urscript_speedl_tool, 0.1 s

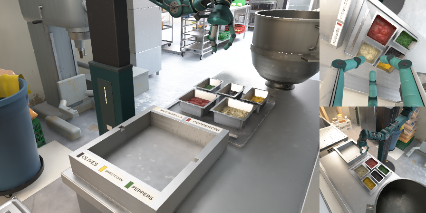R 241 245 1014, 4 100 5, 61 -6 79, 42, tips 0 -29 153, 26 15 153, -26 15 153. Base. Camera 1446, 0 46 89, 100 1 0

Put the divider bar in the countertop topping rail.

speedl(in_tool([0.000, 0.000, 0.000, 0.00, 0.00, 0.00]), a=5)
rq_move(181)
set_thumb([0.000, 0.000, 0.000])
set_index([0.000, 0.000, 0.000])
set_middle([0.000, 0.000, 0.000])
set_base([-0.232, 0.000, 0.00])
